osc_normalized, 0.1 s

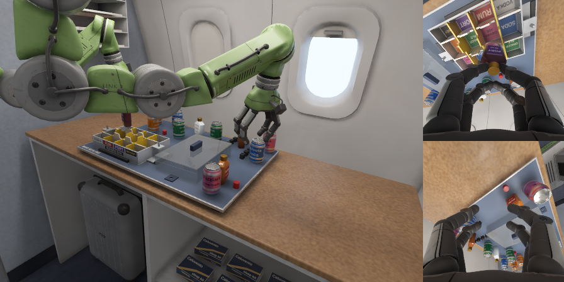R 483 -387 185, 10 15 -98, -82 57 0, 49, tips 18 -33 147, 18 33 146, -18 33 146, -18 -33 146. L 464 122 202, 26 -9 -96, 35 94 1, 15, tips 18 15 146, 18 -15 146, -18 -5 145, -18 5 145. Base. Camera -151 -629 435, 79 48 -38, 54 -84 5

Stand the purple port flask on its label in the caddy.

[0.000, 0.000, 0.000, 0.000, 0.000, 0.000, 0.21, 0.000, 0.000, 0.000, 0.000, 0.000, 0.000, 0.000, 0.000, 0.000, 0.000, 0.000, 0.000, -0.093, -0.078, 0.003, -0.002, 0.001, 0.150, 1.00, 0.000, 0.000, 0.000, 0.000, 0.000, 0.000, 0.000, 0.000, 0.000, 0.000, 0.000, 0.000, 0.000, 0.000, 0.000]
